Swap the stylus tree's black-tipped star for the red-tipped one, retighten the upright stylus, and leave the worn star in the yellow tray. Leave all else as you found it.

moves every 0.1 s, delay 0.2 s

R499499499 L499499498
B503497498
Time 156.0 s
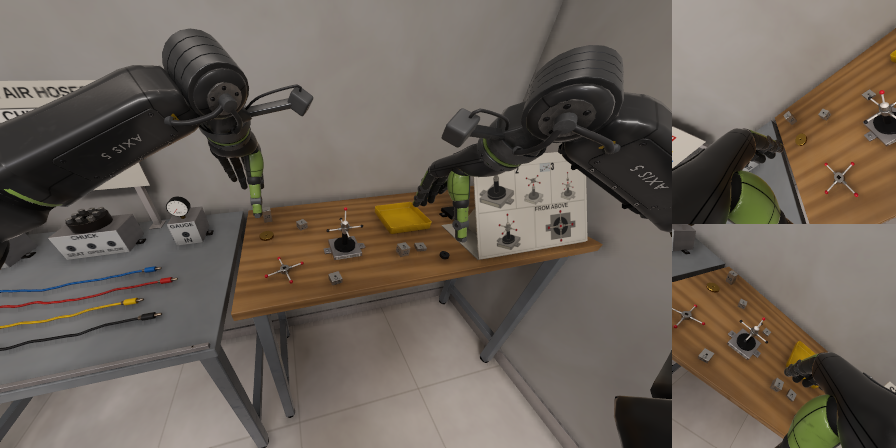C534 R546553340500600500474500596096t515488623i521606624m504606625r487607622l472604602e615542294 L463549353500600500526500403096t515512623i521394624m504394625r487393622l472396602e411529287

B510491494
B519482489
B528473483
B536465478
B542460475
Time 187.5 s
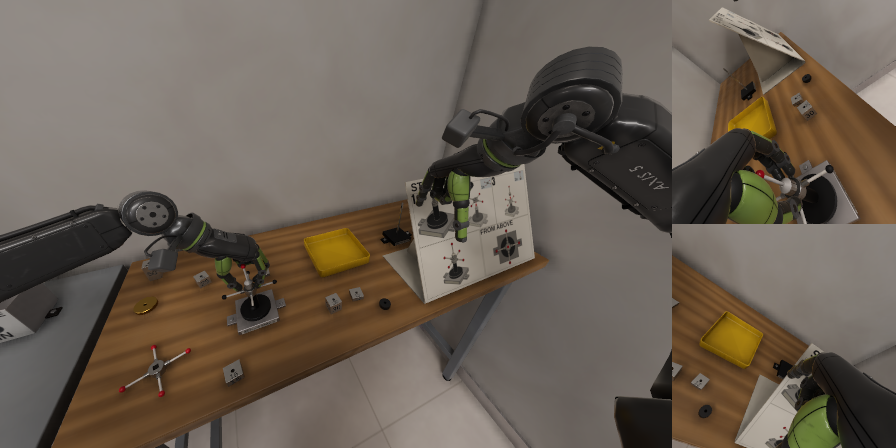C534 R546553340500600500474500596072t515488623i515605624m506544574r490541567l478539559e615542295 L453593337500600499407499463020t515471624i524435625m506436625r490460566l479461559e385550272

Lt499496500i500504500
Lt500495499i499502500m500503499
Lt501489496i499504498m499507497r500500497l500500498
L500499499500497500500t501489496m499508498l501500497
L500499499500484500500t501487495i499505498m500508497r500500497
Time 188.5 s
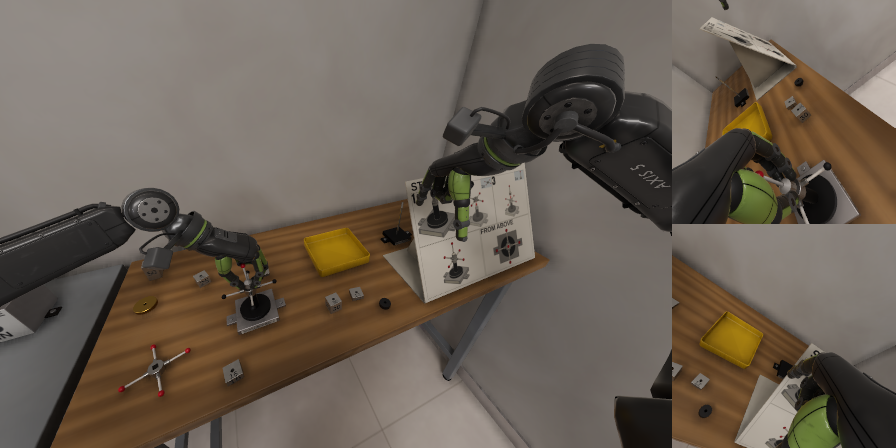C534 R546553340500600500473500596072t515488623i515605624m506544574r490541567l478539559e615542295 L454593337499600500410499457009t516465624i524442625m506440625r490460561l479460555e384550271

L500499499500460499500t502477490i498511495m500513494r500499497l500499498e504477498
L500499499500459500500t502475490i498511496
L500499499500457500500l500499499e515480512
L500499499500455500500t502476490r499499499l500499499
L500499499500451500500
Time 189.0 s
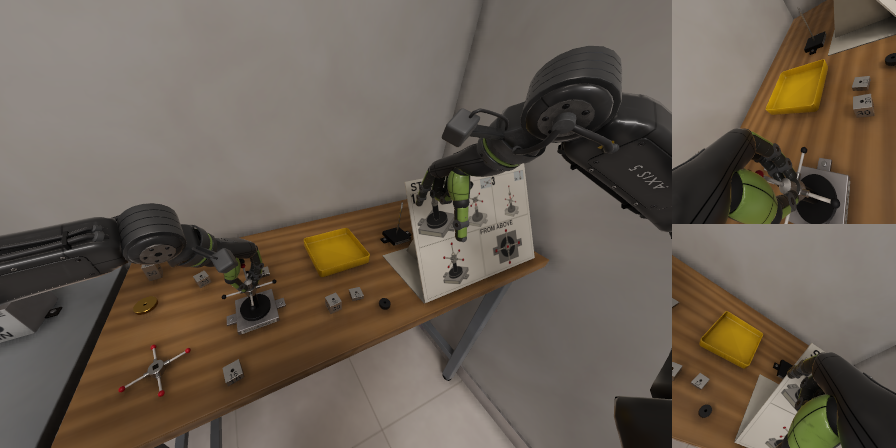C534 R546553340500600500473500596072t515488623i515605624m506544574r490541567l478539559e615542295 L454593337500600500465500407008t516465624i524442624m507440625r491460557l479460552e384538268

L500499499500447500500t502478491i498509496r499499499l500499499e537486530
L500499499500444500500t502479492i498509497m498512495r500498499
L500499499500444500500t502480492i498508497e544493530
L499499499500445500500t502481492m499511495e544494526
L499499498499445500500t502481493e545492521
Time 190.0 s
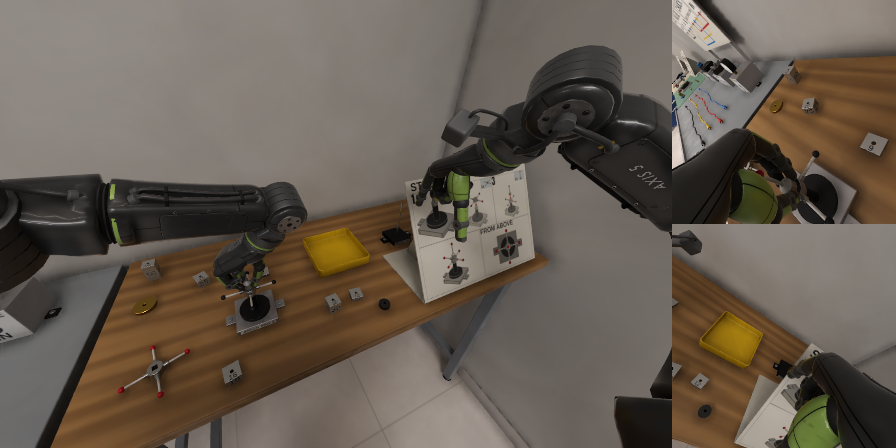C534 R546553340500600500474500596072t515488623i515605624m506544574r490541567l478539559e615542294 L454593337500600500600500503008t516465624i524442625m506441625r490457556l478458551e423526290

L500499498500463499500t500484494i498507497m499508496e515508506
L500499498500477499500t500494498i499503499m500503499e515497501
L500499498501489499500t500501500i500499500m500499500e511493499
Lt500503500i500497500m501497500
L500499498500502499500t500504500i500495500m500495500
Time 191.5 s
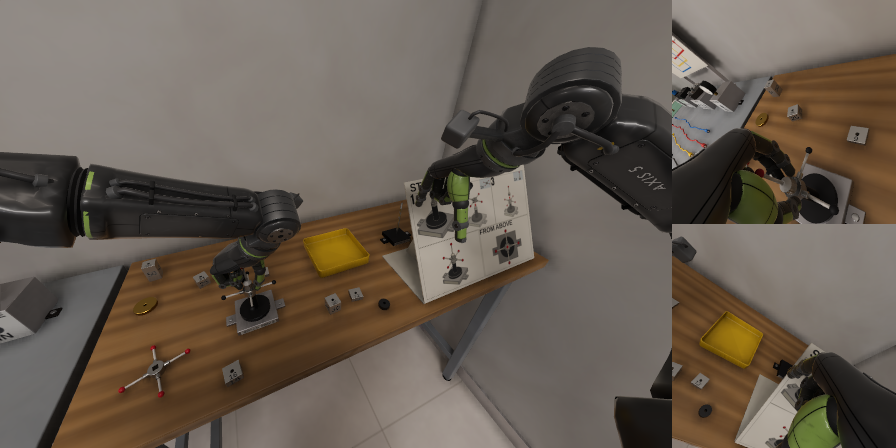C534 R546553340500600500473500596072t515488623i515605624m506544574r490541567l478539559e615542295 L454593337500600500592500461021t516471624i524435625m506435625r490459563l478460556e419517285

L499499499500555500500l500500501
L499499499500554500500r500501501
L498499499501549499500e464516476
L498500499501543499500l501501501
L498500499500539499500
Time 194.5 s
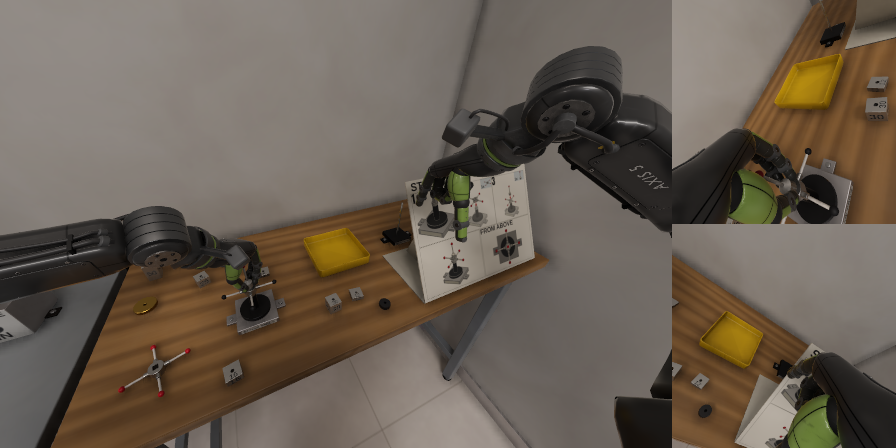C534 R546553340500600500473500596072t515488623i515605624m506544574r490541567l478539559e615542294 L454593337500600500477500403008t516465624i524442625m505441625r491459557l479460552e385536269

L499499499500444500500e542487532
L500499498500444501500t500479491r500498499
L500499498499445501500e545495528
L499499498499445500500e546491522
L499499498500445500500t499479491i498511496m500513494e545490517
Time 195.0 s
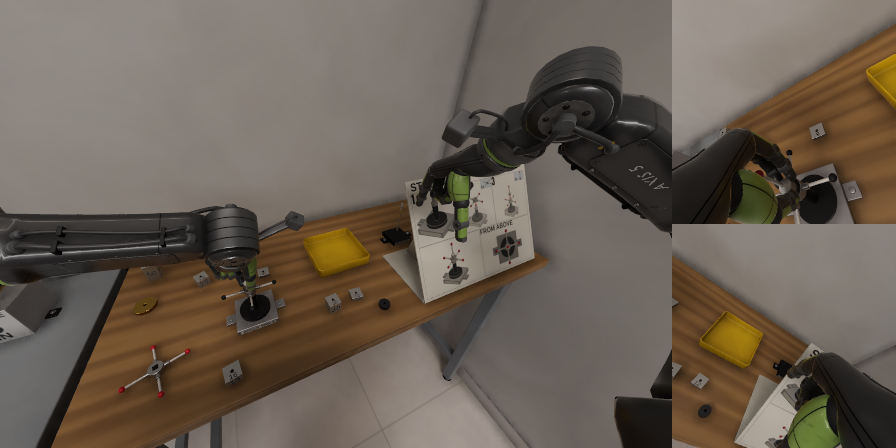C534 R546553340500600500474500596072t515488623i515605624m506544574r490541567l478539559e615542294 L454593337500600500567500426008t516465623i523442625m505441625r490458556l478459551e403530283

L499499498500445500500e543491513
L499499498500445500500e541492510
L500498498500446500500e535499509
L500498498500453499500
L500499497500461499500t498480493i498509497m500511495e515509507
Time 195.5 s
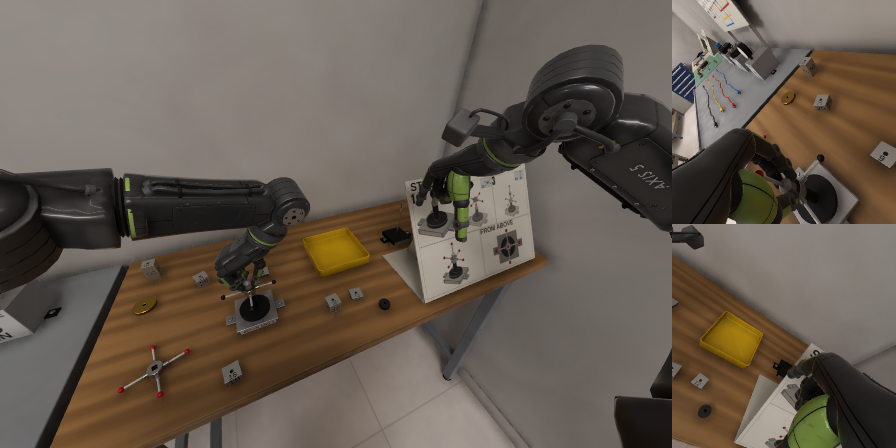C534 R546553339500600500474500596072t515488623i515605624m506544574r490541567l478539559e615542294 L454593337500600500598500520008t516465623i524442625m505442624r490457556l478459551e426525291

L500499497500474499500t499491498i499504499m501505498e515498502
L501499498500487499500t500500499i500499500m500499500e514494500
L501499498500495499500t500502499i500497500m500497500
Lt500503500i500496500m499496500
L499500499500512499500t500503500e494501499
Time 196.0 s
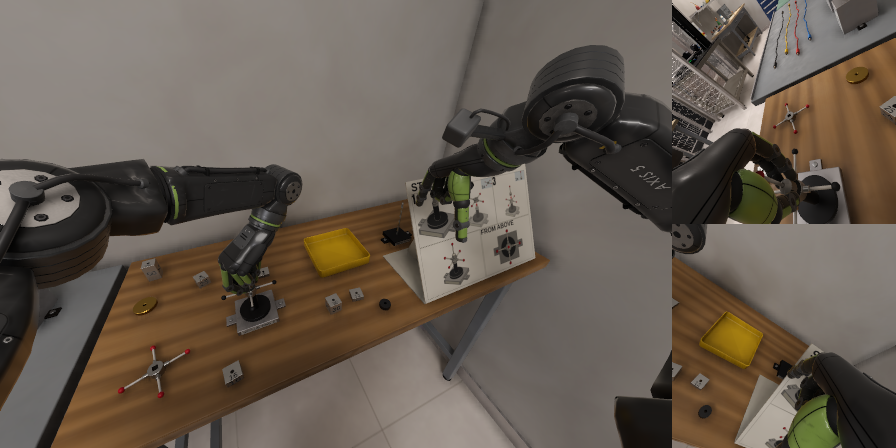C534 R546553339500600500474500596072t515488623i515605624m506544574r490541567l478539559e615542294 L454593337499600500568501573010t516466624i524441625m505441625r490457556l478459551e436526293

L499500499500528499500t500502500e486501498
L499499499501541500500
L499499499501550500500i500499500m501498500r500501504l500500502e485481488
L500499498500554500500t499501500r500502504l500501503
L500499497500555500500t499501501i500498500r500501503
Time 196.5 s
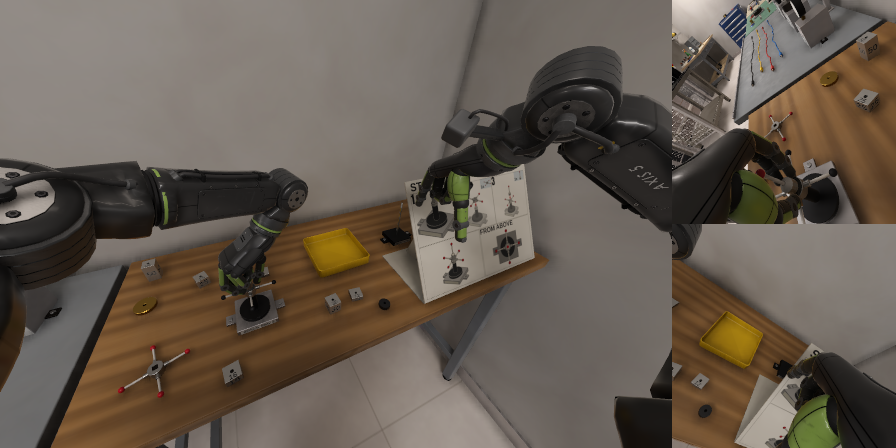C534 R546553340500600500473500596072t515488623i515605624m506544574r490541567l478539559e615542294 L454593337500600500589500545017t516470623i524437625m504437625r490457556l478459551e431525292

L499499498501555500500m501499500r500503504l501502505
L498499499500555500500t500501501
L499499499500555500500r500502503l500500503
L499499498500555499500r500500502l500500502
L499499498500555499500l500500502e454508472
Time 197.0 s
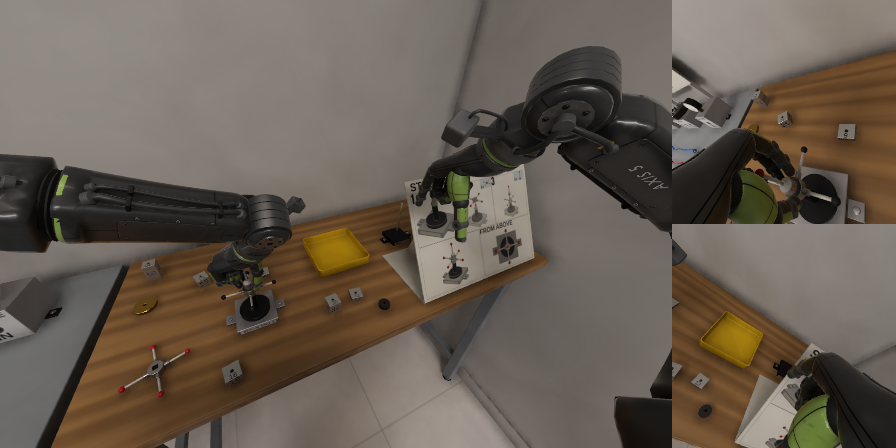C534 R545553340500600500473500596072t515488623i515605624m506544574r490541567l478539559e615542295 L454593337500600500585500447021t515471624i524435625m506435625r490461562l479461557e416517283

L499499498500555500500r500500502
L498499499501551500500r500499501e463515475
L498499499501544499500r500499501
L498500499500540499500r500499501
L498500500500537499500
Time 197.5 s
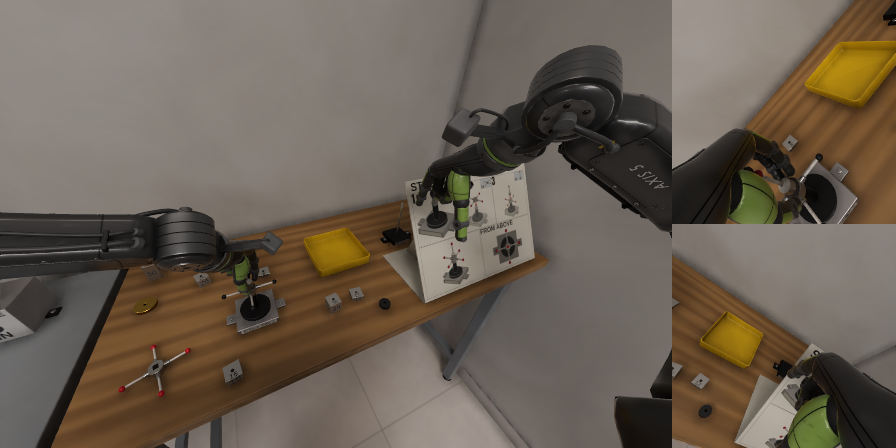C534 R546553340500600500473500596072t515488623i515605624m506544574r490541567l478539559e615542295 L454593337499600500499500400021t515472625i524435625m506435625r490461565l479461559e393522270

L498499501500535499500
L498499500500535500500e488533502
L499499499500537500500e491548509
L499500499500540500500e497552513
L498500499500542500500t500494500i500504500m500504500e507547519
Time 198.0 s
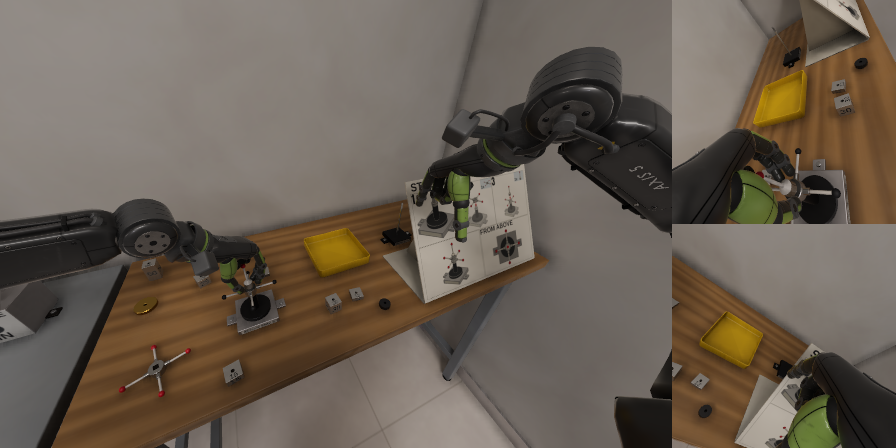C534 R546553340500600500473500596072t515488623i515605624m506544574r490541567l478539559e615542295 L454593337500600500435500424021t515472625i524435625m506435625r490460566l479461559e384534266

L499500499500541500500
L500500499500537500500t500494500i500504500m500505500
L500499499501522500500t500496500i500505500m501500500
Lt500494498i499502499m500502499
L500499499500501500500t500485495i499505498m500505498r500500498l500500498
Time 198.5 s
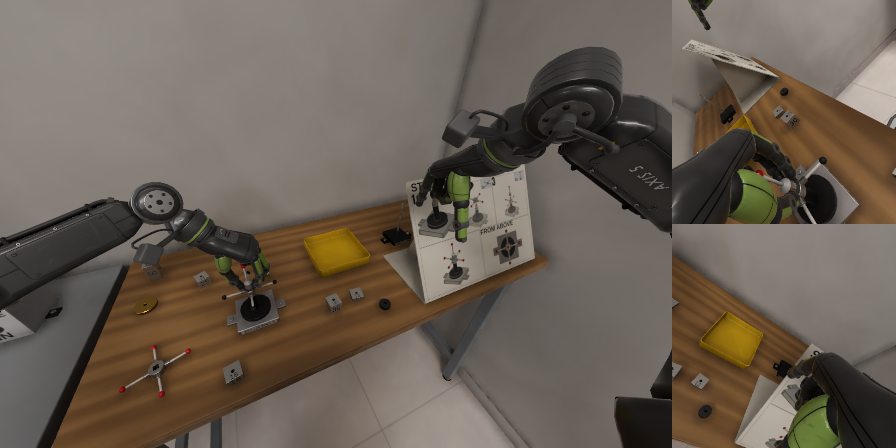C534 R546553340500600500473500596072t515488623i515605624m506544574r490541567l478539559e615542294 L454593337500600500401500487013t516467625i524439625m506439625r490460566l479461559e388553275

L500499499t500484494m499507497r500500497l501500497
Lt500483494i499506498m499508497
L500498499500499500500t501480492i499508498m499510496r500500497l501499497
L500498499500488500500t501477490i498509497m500511495r500500497
L500499499500473500500t501476489i498510496m500511494l500500498e486490484
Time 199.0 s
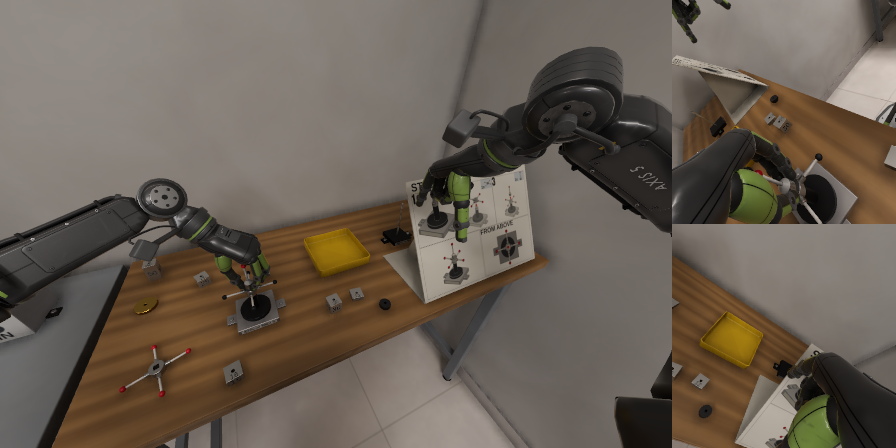C534 R546553340500600500473500596072t515488623i515605624m506544574r490541567l478539559e616542294 L454593337500600500400500494009t516464624i524441625m506439625r490460563l479461557e389554277

L501498499501463500500t501477490i498509496m500511495r500500497l500500498
L500498499501459500500t500485494i499505498m500507497l500500498e486479480
L500498499500458500500t500481492i499506497m500509496r500499497l500499498
L500498499500459500500t501479491i498508497m500510495l500499498
L500499499500460500500t501476490i498510496m499512494
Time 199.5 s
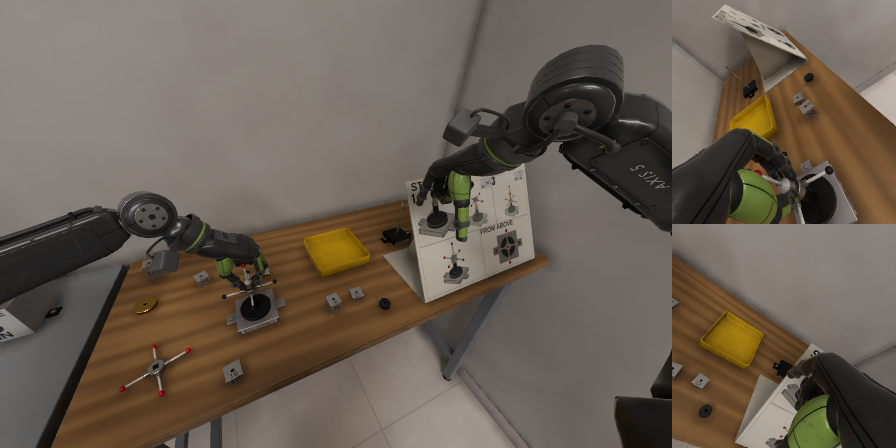C534 R546552340500600500473500596072t515488623i515605624m506544574r490541567l478539559e615542295 L454593337500600500415500447008t516464624i523442624m506440625r491460559l479460553e383547269

L500498500500459500500m499513494r499499499l500499499e508476503
L500498500500458500500
L500498500501456500500r499499499
L499499500500451500500e526485523
L499498499500447500500
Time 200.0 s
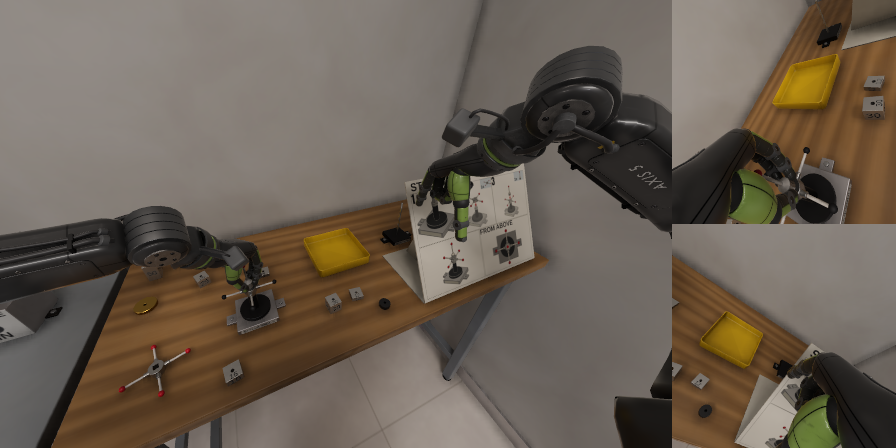C534 R546553340500600500473500596072t515488623i515605624m506544574r490541567l478539559e615542295 L454593337500600499475499403008t516463624i524442624m505439624r490459557l478458551e385536269

L499498499500445500500r500498499e540488531
L499498499500445500500
L499498499500445500500e545495528
L499499498500445501500e546490522
L498498498500445501500e545490518
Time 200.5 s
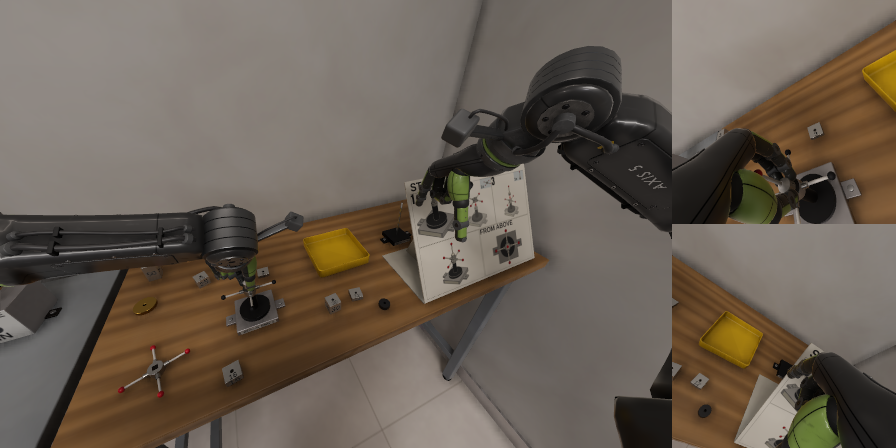C534 R546553340500600500474500596072t515488623i515605624m506544574r490541567l478539559e615542294 L454593337501600500566499425008t516464624i524442624m505440624r490457556l478458551e402530283

L498498498499445500500e543491514
L498499497499445500500e541491510
L499498497500446500500e536497509
L499498497500452500500
L499498497500460499500t500477490i498509497m500511495e516509507
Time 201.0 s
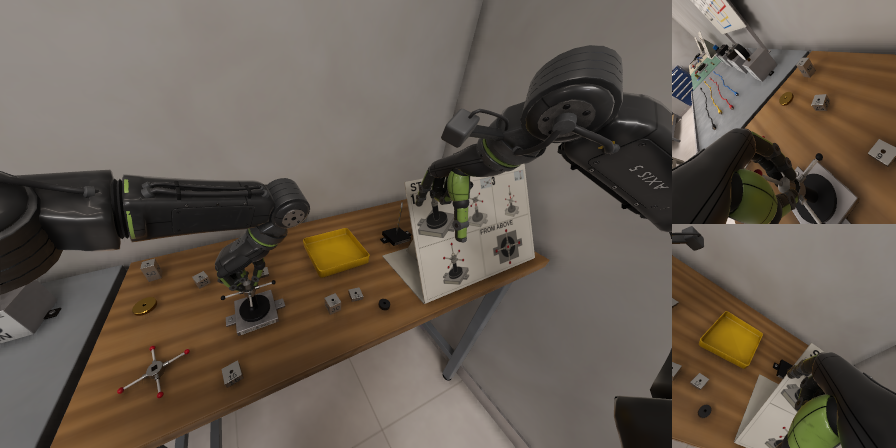C534 R545553339500600500474500596072t515488623i515605624m506544574r490541567l478539559e615542294 L454593337500600500598500518008t516464624i524442624m506440624r490457556l478458551e425525291

L500498497500472499500t500489496i499504499m500505498e515500502
L500498497500485499500t501500500i500499500m500499500e514494500
L500498497500494499500t500502500i500498500m500498500
Lt500503500i500496500m500496500
L500500498500511499500e496501500
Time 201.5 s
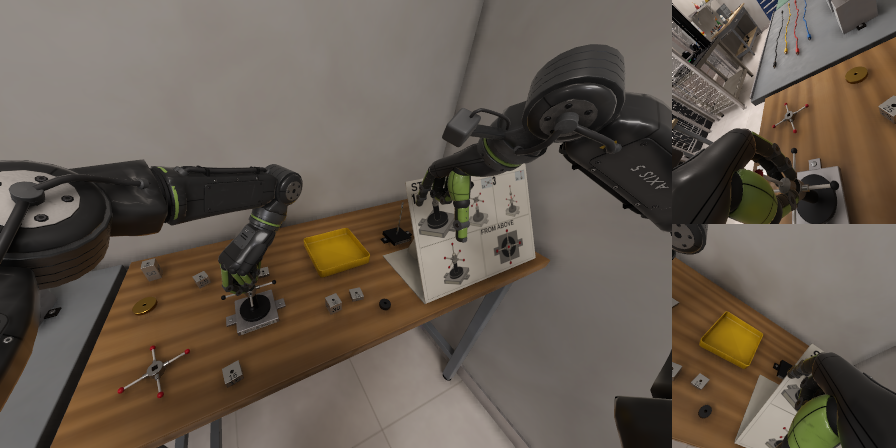C534 R546553339500600500474500596072t515488623i515605624m506544574r490541567l478539559e615542294 L454593337499600500568500573010t516465624i524441625m506439625r490457556l478458551e435526293

L499500498500527499500m500499500e487502499
L499500499500540500500
L499500499501549500500t499502500i500501500r500501501l500500501e486482489
L500499498500554500500t499503500i500499500m500499500r500502504l501502503
L499499497500556500500r500501503l501503504
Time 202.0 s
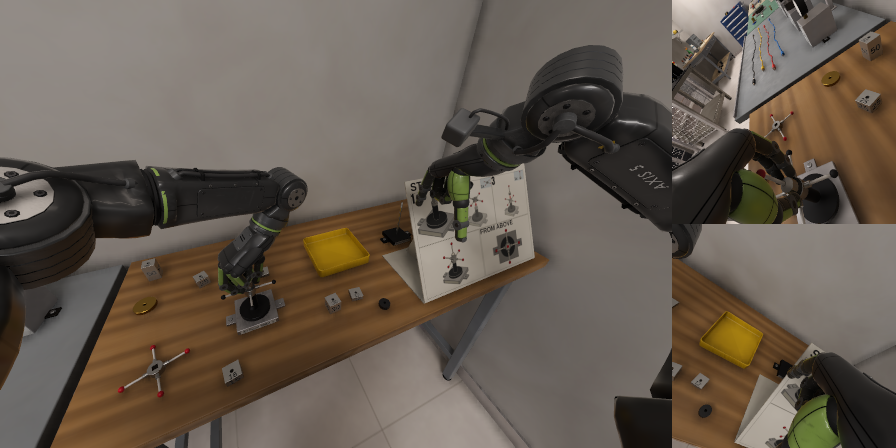C534 R546553340500600500473500596072t515488623i515605624m506544574r490541567l478539559e615542294 L454593337500600500588500547016t516468624i524437625m506436625r490457556l478458551e431525292

L499499498500555500500i500498501r500502506l501502506
L499499498500555500500m501499501
L499499499500555500500t499501500r500500504
L499499499500555499500r500500502l500500502
L499499498500555499500r500500502e454507473
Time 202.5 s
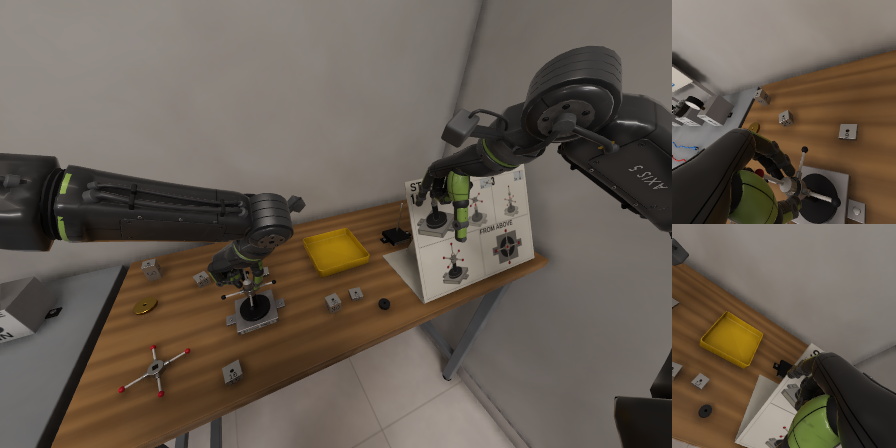C534 R545553340500600500473500596072t515488623i515605624m506544574r490541567l478539559e615542295 L454593337500600500585500448020t516471624i524435625m506435625r490460562l479461557e416517283

L498499498501555499500r500500502
L498499499501551500500r500500502e462515474
L498500499500544500500
L498500500500540499500
L498499500500538499500
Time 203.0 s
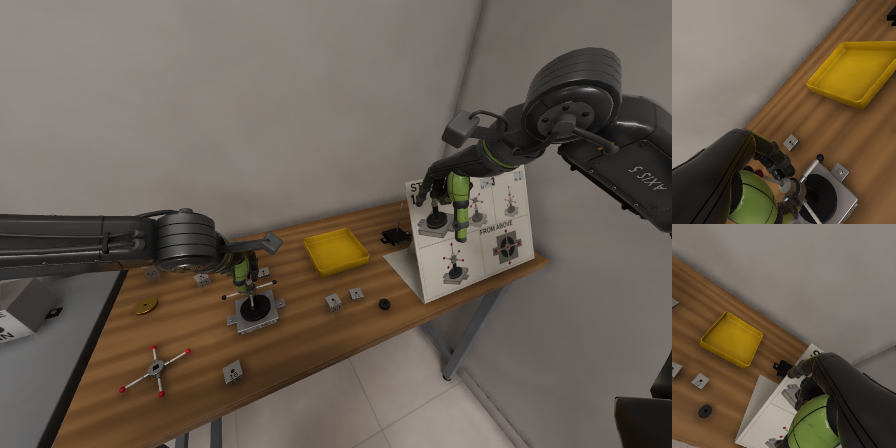C534 R546553340500600500473500596072t515488623i515605624m506544574r490541567l478539559e615542295 L454593337499600500500500400021t515472624i524435626m507435626r490459565l479461559e393522270

L498499500500535499500
L499499500500534499500e488531501
L499500500500537500500e490545507
L498500499500540500500e497552514
L498500499500542500500t500496501i500506500m500506500e506548519
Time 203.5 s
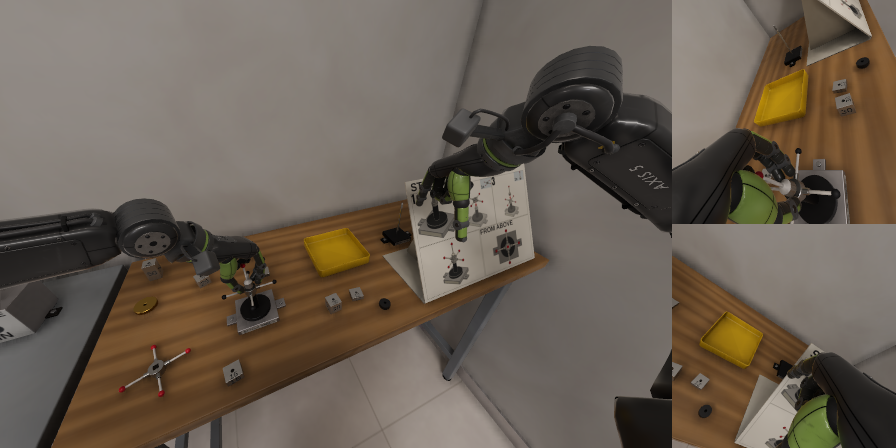C534 R546553340500600500473500596072t515488623i515605624m506544574r490541567l478539559e615542295 L454593337500600500436500423021t515472624i524435626m507435626r490459566l479461559e384533266

L499500499500541500500
L500499499500538500500t500495500i500506500m500506500
L500499499500524500500t500498499i500502499m500502499
L500499498t501492498i499504499m499504498r500500499
L499499498501501500500t502484494i498507497m499507496r500500497l500500498
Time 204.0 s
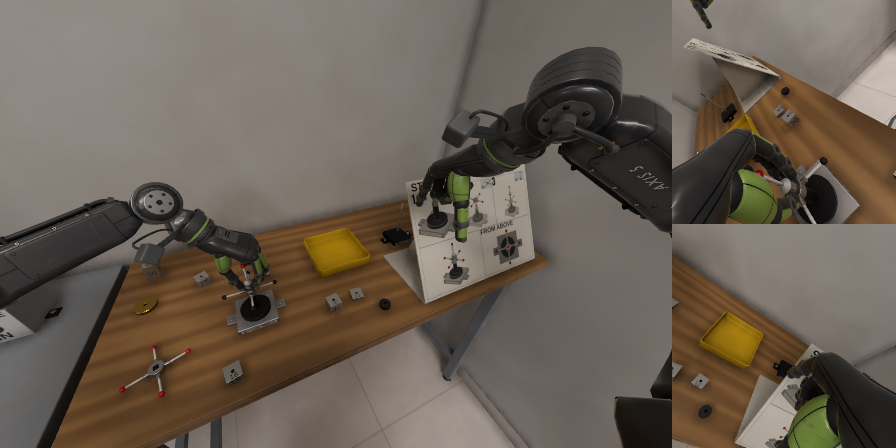C534 R546553340500600500473500596072t515488623i515605624m506544574r490541567l478539559e615542294 L454593337500600500401500486013t515468625i524440626m507439626r490459566l479461559e388553275

Lt502476491i498511496m499510495l501500497
Lt503475490i498512495m500511494r500500497
Li498512495m500512494r500500497l501499497
Lt502483494i498508497m500509496
Lm499508497r500500497l500500498
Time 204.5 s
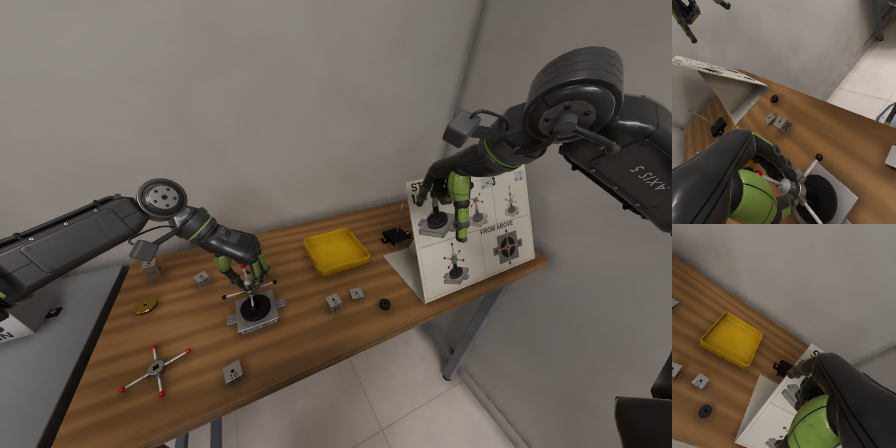C534 R546553340500600500473500596072t515488623i515605624m506544574r490541567l478539559e615542294 L454593337500600500400500494009t515465624i524442625m506441625r490460563l479461557e389554276

Lt502484494r500500497l500500498
Lt502484495i499507498l500500498
Lt502485495m500507497r500499497l500499498
L500498499500492500500
L500498499500477500500l500499499
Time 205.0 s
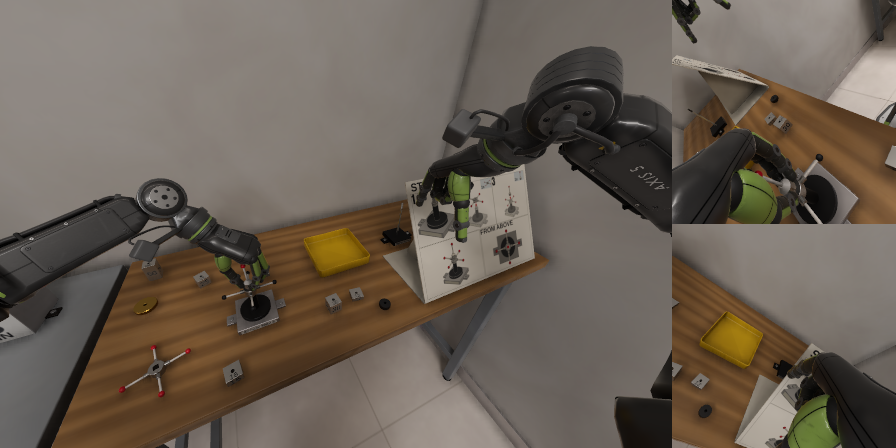C534 R546553340500600500473500596072t515488623i515605624m506544574r490541567l478539559e615542294 L454593337500600500400500494009t515466624i524442625m506441625r490460559l479460553e389553276

L499498498500465500500t501486495r499499499l500499499e484487481
L499498498500461500500i498506498e486479481
L500498498500459500500t502485495i498507497r500499499
L500499498501459500500t502484494i498508497m500509496r500499499
L500499498501460500500t503481493i498509496e500478494
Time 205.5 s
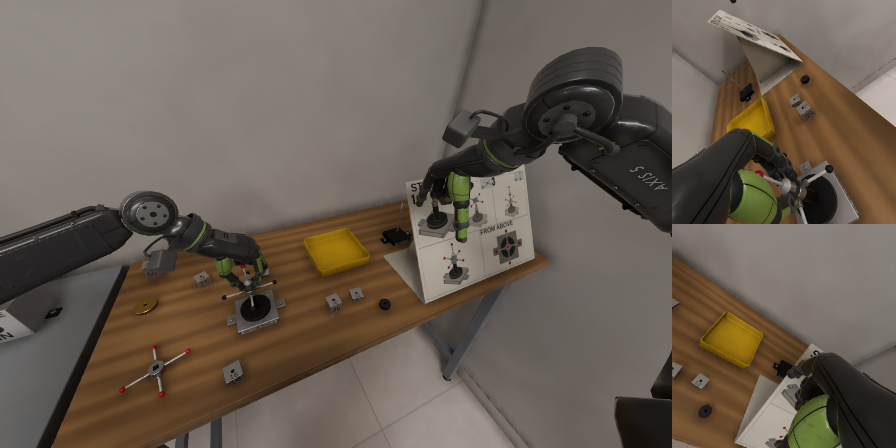C534 R546553340500600500473500596072t515488623i515605624m506544574r490541567l478539559e615542294 L454593337499600500413499451009t514466624i524442625m506440625r490458556l478459551e383548270

L500498499500460500500t503480492i498510496m499511495e506475500
L500498498500458500500r500499500
L500498498500456500500t503479492i498511496
L500499499500454500500t503479492m500512495e524483521
L500499499500449501500i498512496
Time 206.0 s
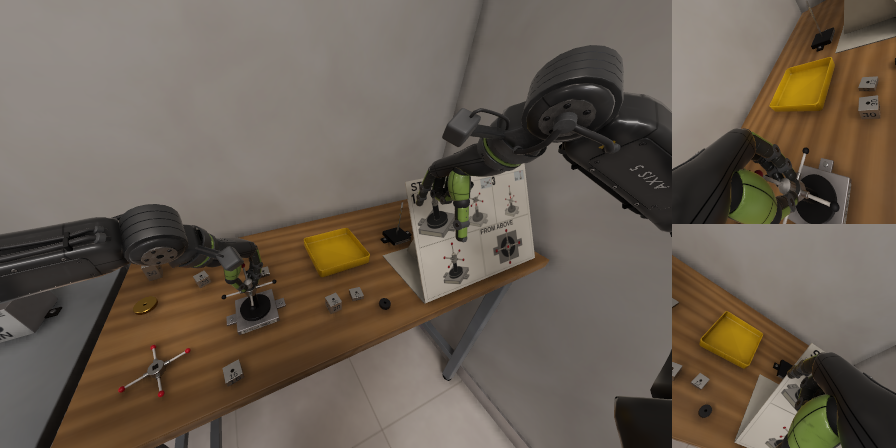C534 R546553340500600500473500596072t515488623i515605624m506544574r490541567l478539559e615542294 L454593337500600500470500404009t514465623i524442625m506440625r490457556l478458551e384537268

L500498499500445501500
L500498499499444501500t503480493e544490532
L500499499499443501500t503481493i497511496m500511495
L500499499499443501500t503482494i497510496m500510495e548492526
L500499498499444501500t503483494e546493521
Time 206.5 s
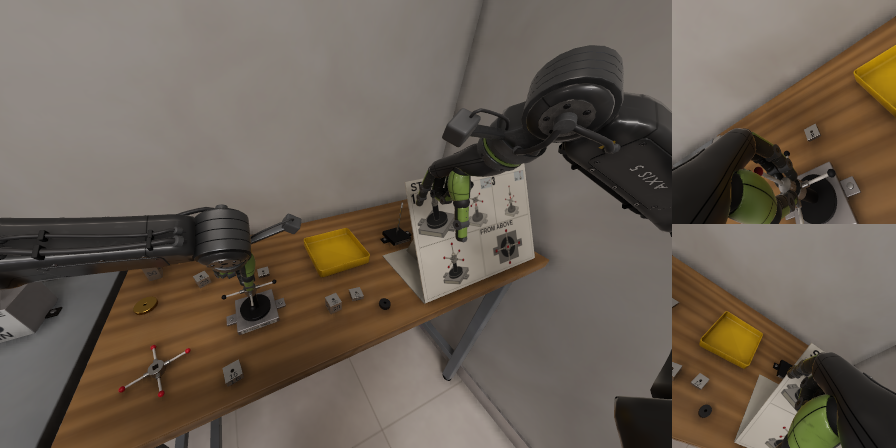C534 R546553340500600500473500596072t515488623i515605624m506544574r490541567l478539559e615542295 L454593337501600500560499420008t514465623i524442625m506440625r490457556l478458551e401530281

L500499498499445501500t503484494i498509496m499509496e546489515
L500499498499444500500e544491512
L500498498500444500500t501483494m499508497e539495510
L500498499500450500500t501481493i498511496m500509496
L500498499500462500500t501480492i498513495m500510495
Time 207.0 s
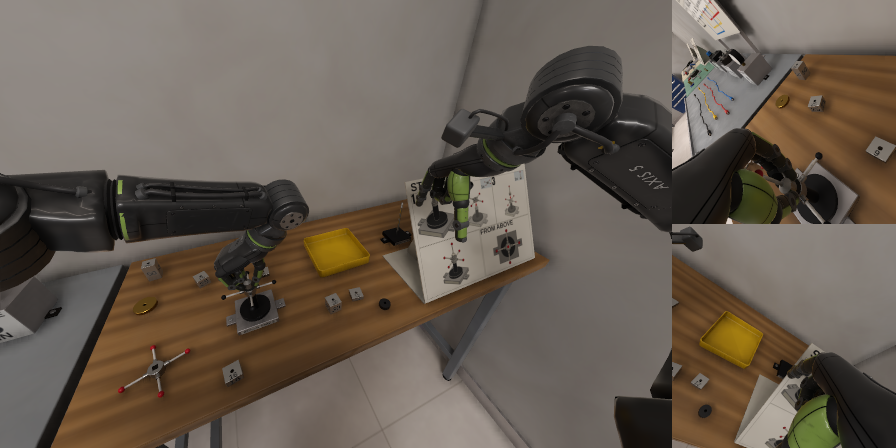C534 R546553340500600500474500596072t515488623i515605624m506544574r490541567l478539559e615542294 L454593337500600500599500513009t516465624i524441625m506441625r490457556l478458551e424525291

L500500498499471500500m500510495e515505504
L500498498500480500500e519492500
L500495499500490500500
hold
L499498498
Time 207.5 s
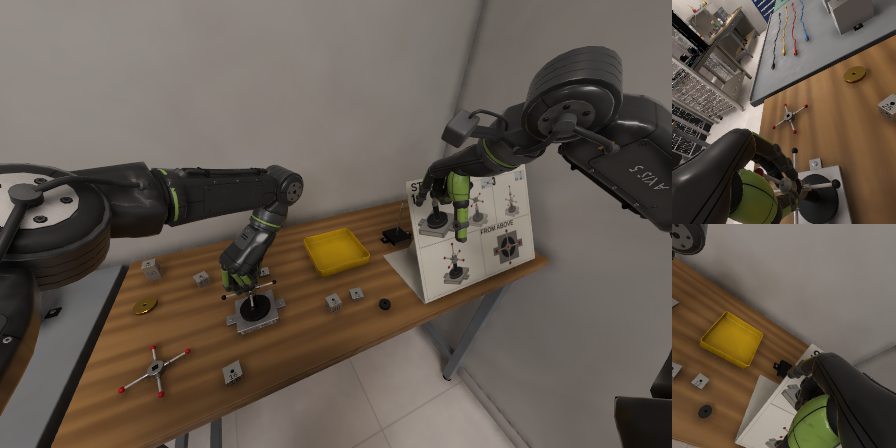C534 R546553339500600500473500596072t515488623i515605624m506544574r490541567l478539559e615542294 L454593337499600500569501572008t516465624i525442625m506441625r490457556l478458551e435526293

hold
L498499499t501481493i496511496m500509496
hold
hold
hold
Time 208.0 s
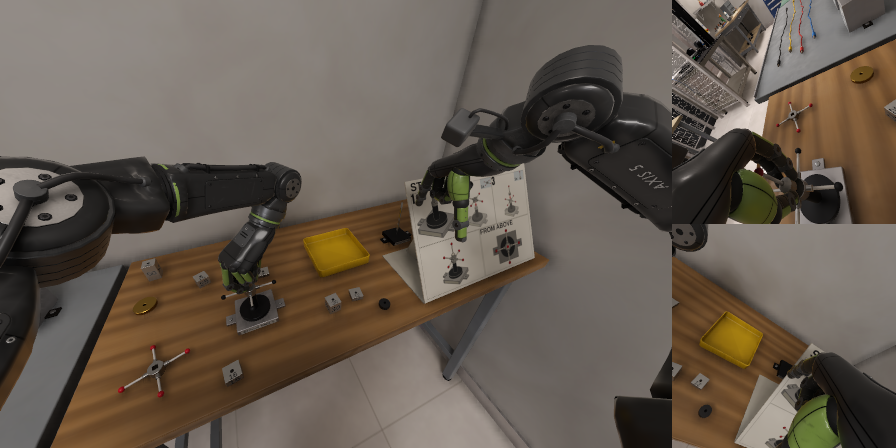C534 R546553340500600500473500596072t515488623i515605624m506544574r490541567l478539559e615542295 L454592337500600499567501574008t515465624i525442625m506441625r490457556l478458551e436525293

hold
Lt501484495i499510497m499508497
Lt500488496i499508497m500506498
hold
Rt500505502i500490502 L499498499t500488496i498507497
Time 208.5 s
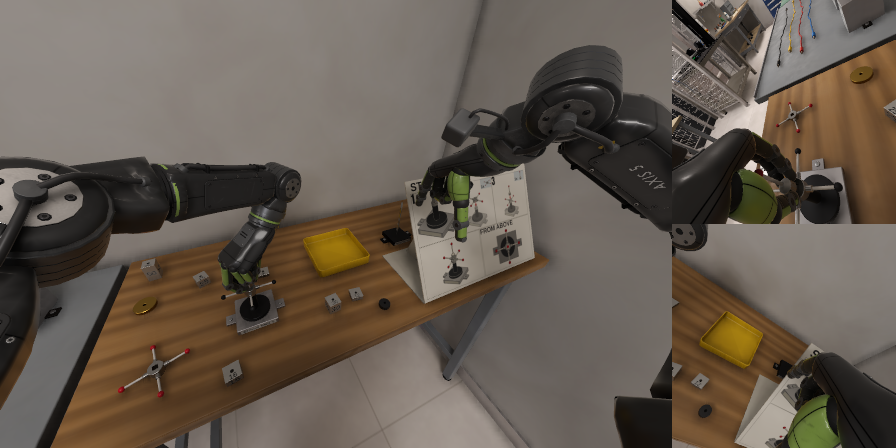C534 R546553340500600500473500596072t515488623i515605624m506544574r490541567l478539559e615542294 L454592337500600499567501574009t515466624i523442625m506441625r490457556l478458551e435525293

Rt500512502i500483502 L499493499i499506498m500506497
Rt500511501i500484501 L498488498
Rt500512500i500489500 L490485493
R498499498t500509500i500489500 L479485487
R490498498500498500500t500511500i500488500 L466488482
